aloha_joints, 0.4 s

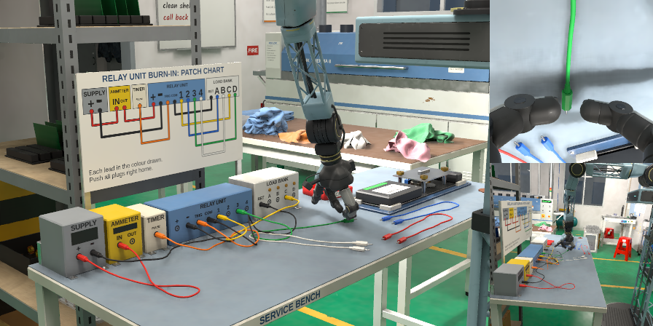R joints -5 83 -23 95 63 4 -44, 640 -234 28, 3 -32 -95, 96 -27 12, 18, tips 0 -22 157, 30 120 161, 0 19 159, -30 123 159. Torso joints 847. Base. Camera -629 1091 571, 78 -59 -21, -61 -79 -1
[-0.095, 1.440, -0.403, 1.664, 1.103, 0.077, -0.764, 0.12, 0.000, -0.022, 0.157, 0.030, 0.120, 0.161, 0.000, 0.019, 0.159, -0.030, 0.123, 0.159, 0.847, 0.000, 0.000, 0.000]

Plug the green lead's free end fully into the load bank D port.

[-0.087, 1.484, -0.391, 1.623, 1.102, 0.066, -0.752, 0.11, 0.000, -0.021, 0.158, 0.030, 0.122, 0.159, 0.000, 0.018, 0.160, -0.030, 0.126, 0.157, 0.847, 0.000, 0.000, 0.000]
